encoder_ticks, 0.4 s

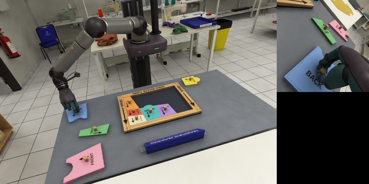R joints 50 78 -39 64 -91 -77 47, 374 -494 870, 10 0 -100, 93 35 9, 8, tips 15 36 124, 24 58 126, 7 61 125, -10 40 66, -22 39 59. Torso joints 783. Base. Camera 1116 -211 1431, -80 11 -59, 22 97 -12
2620,2932,1599,2778,1016,1169,2580,8,15,36,124,24,58,126,7,61,125,-10,40,66,-22,39,59,783,0,0,2048

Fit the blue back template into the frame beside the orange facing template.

2617,2920,1595,2784,1012,1163,2585,0,15,41,122,23,54,124,7,57,124,-10,40,61,-20,39,56,783,0,0,2048
